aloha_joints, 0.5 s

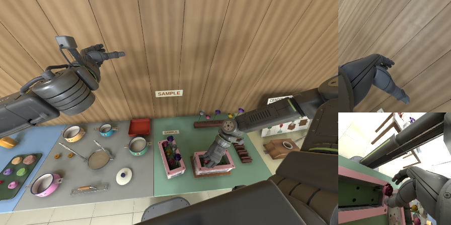R joints -60 118 9 122 138 -36 -144, 278 -259 154, 19 21 -96, -78 63 -1, 46, tips 13 10 104, 20 69 105, 5 69 105, -8 34 55, -17 33 50. L joints 88 45 -72 132 15 -78 165, 540 62 591, 67 -74 -4, -74 -67 1, 81, tips 13 10 103, 18 -89 104, 3 -90 105, -11 -90 102, -24 -88 86. Torso joints 856. Base. Camera 131 -20 724, 65 -16 -75, -25 -97 0
[1.537, 0.791, -1.261, 2.306, 0.256, -1.358, 2.887, 1.00, 0.013, 0.010, 0.103, 0.018, -0.089, 0.104, 0.003, -0.090, 0.105, -0.011, -0.090, 0.102, -0.024, -0.088, 0.086, -1.040, 2.067, 0.150, 2.121, 2.415, -0.632, -2.518, 0.58, 0.013, 0.010, 0.104, 0.020, 0.069, 0.105, 0.005, 0.069, 0.105, -0.008, 0.034, 0.055, -0.017, 0.033, 0.050, 0.856, 0.000, 0.000, 0.000]

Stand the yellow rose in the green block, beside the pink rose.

[1.538, 0.791, -1.261, 2.302, 0.258, -1.355, 2.885, 1.00, 0.013, 0.010, 0.103, 0.018, -0.089, 0.104, 0.003, -0.090, 0.105, -0.011, -0.090, 0.102, -0.024, -0.088, 0.086, -0.351, 1.883, -0.288, 2.102, 2.476, -0.814, -2.384, 0.58, 0.013, 0.010, 0.104, 0.020, 0.069, 0.105, 0.005, 0.069, 0.105, -0.008, 0.034, 0.055, -0.017, 0.033, 0.050, 0.855, 0.000, 0.000, 0.000]
